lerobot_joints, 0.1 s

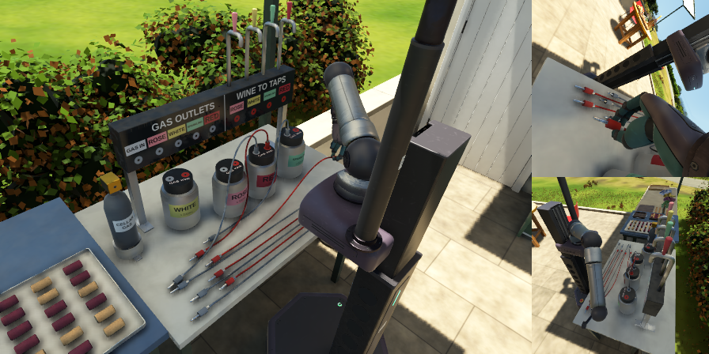R joints 39 75 -23 57 19 94 141, 366 -363 124, 11 29 -95, -89 45 4, 10, tips 14 34 125, 25 60 126, 7 59 125, -10 42 56, -22 42 51. Torso joints 769. Base. Camera -287 766 993, 53 -57 -62, -70 -71 5
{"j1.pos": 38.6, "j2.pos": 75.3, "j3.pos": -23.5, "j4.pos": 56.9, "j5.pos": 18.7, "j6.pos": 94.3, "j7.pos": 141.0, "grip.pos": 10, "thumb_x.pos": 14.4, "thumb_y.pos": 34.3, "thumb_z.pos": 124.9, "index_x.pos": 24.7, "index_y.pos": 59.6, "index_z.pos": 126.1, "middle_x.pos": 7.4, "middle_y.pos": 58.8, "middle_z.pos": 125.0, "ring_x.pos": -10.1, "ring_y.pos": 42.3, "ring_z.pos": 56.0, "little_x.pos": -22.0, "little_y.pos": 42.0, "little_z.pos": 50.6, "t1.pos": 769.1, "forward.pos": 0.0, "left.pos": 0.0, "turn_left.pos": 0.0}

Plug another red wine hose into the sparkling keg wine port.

{"j1.pos": 43.8, "j2.pos": 75.2, "j3.pos": -20.4, "j4.pos": 54.2, "j5.pos": 24.6, "j6.pos": 101.1, "j7.pos": 142.4, "grip.pos": 0, "thumb_x.pos": 18.4, "thumb_y.pos": 64.1, "thumb_z.pos": 112.8, "index_x.pos": 21.2, "index_y.pos": 43.8, "index_z.pos": 120.1, "middle_x.pos": 5.9, "middle_y.pos": 46.6, "middle_z.pos": 119.1, "ring_x.pos": -10.6, "ring_y.pos": 41.8, "ring_z.pos": 56.7, "little_x.pos": -21.6, "little_y.pos": 42.0, "little_z.pos": 50.5, "t1.pos": 769.1, "forward.pos": -0.1, "left.pos": 0.0, "turn_left.pos": 0.0}
